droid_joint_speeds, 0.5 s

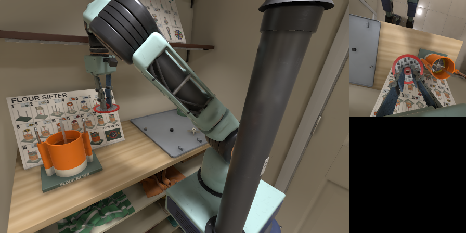R joints -71 46 -85 84 46 91 -39, 497 184 267, 0 -1 -100, -46 89 -1, 21. Torso joints 345. Base. Camera -167 374 499, 70 -59 -40, -63 -78 6

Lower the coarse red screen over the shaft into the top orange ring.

[-0.02, 0.17, 0.14, -0.53, 0.16, 0.21, 0.49, 1.00, 0.003, 0.000, 0.000, 0.000]
